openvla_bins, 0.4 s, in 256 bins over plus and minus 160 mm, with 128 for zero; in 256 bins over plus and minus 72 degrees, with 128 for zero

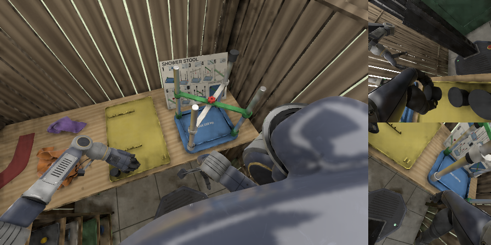R 90 227 617, 16 79 59, -16 -57 80, 96, tips 15 -12 123, 21 106 124, 4 106 125, -13 107 122, -28 104 102. L -252 199 694, 29 24 93, -84 -40 36, 30, tips 15 -23 125, 24 -68 125, 6 -69 126, -10 -41 57, -21 -40 52. Base. Head -27 59. Camera 1572, 0 -52 -85

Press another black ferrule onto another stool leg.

128 128 128 128 128 128 255 128 128 128 128 128 128 128 128 128 128 128 128 128 128 128 147 74 85 128 124 122 40 127 127 127 128 128 128 128 128 128 128 127 127 128 127 127 128 128 128 128 128
